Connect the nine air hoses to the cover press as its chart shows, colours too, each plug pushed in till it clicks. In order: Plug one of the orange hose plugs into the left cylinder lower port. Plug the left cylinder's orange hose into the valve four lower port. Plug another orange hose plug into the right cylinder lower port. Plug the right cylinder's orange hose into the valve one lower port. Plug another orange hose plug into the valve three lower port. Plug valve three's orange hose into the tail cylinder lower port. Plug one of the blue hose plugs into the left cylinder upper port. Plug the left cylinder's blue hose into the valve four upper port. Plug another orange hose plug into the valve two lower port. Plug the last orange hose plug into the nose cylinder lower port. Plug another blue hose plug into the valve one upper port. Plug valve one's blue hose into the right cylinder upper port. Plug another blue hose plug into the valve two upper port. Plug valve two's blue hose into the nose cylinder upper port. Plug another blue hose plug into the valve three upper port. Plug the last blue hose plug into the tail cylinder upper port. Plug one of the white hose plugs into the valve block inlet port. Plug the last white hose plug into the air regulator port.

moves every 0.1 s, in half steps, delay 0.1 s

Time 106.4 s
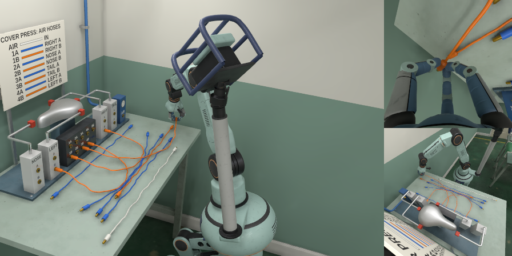C527 R495720702502593537400504496007t500476645i502500645m493501647e525626606

R435470477500462502500
R435474475500462502500
R434478473500462502500
R432484471498462502500
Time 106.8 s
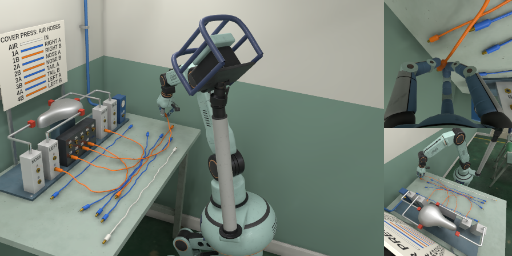C527 R480713697491593536406503467007t500476645i502500645m493501647e524625603

R432488471498462502500
R432490473500462502500
R432494471500462502500
R432500471498462502500
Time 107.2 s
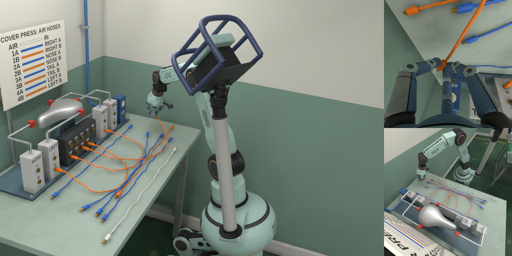C527 R465711690480593531419502442007t500476645i502500645m493501647e523625601

R432504471498462502500
R430508472498462502500
R432514473498462502500
R431522475498462502500
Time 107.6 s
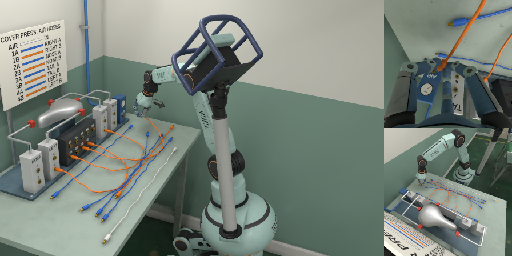C527 R449712683472593523439501421007t500476645i502500645m493501647e519627603

R435528475498462502500
R442534480500464502500
R450538486500468502500t500519491i476487480m531486476
R459538491500482500500t500517493i478489483m528487479
